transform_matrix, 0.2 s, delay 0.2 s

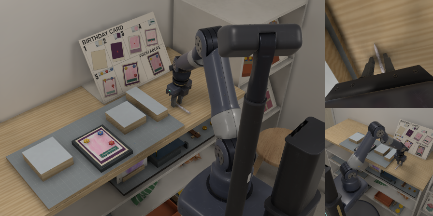R 522 -218 14, 14 -1 -99, -6 -100 0, 28. Base. Camera -430 838 1152, 54 -55 -64, -71 -70 0
matrix: 0.988 -0.063 0.142 0.522 -0.062 -0.998 -0.012 -0.218 0.143 0.003 -0.990 0.014; gripper: 0.028
base: 0.000 0.000 0.000

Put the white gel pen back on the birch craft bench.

matrix: 0.988 -0.063 0.142 0.520 -0.062 -0.998 -0.012 -0.217 0.143 0.003 -0.990 0.047; gripper: 0.068
